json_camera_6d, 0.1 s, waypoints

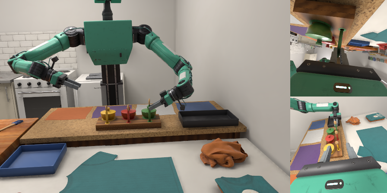R -345 -53 1281, 92 38 14, 5 24 -97, 50. L 33 59 1351, -85 49 20, -8 25 -97, 10. Base. Camera 503, -3 -97 -25
{"right": {"position": [-0.345, -0.053, 1.281], "rotation": [0.399, -0.896, -0.198, 0.055, 0.239, -0.970], "gripper": 0.050}, "left": {"position": [0.033, 0.059, 1.351], "rotation": [0.519, 0.837, 0.172, -0.079, 0.248, -0.966], "gripper": 0.010}, "base": [0.000, 0.000, 0.000]}

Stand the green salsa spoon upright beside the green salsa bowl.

{"right": {"position": [-0.345, -0.053, 1.281], "rotation": [0.404, -0.893, -0.196, 0.055, 0.237, -0.970], "gripper": 0.050}, "left": {"position": [0.033, 0.064, 1.350], "rotation": [0.519, 0.837, 0.172, -0.079, 0.248, -0.966], "gripper": 0.000}, "base": [0.000, 0.000, -0.001]}
